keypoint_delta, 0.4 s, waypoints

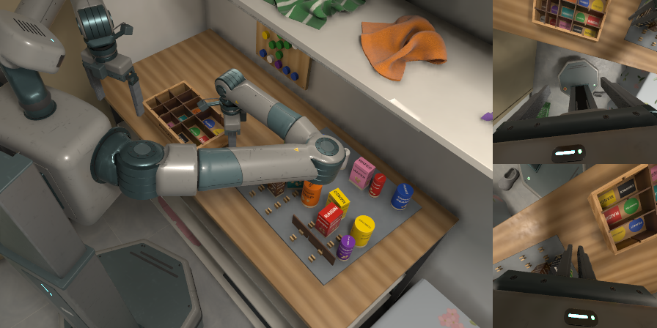R -42 1049 907, -1 100 1, -7 -1 100, 14. L -355 838 880, 0 100 0, 89 0 -46, 128. Base. Camera 1177, 0 79 62, 100 0 0

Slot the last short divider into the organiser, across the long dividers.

R605498375488500501516500497 L500500500 B500500500
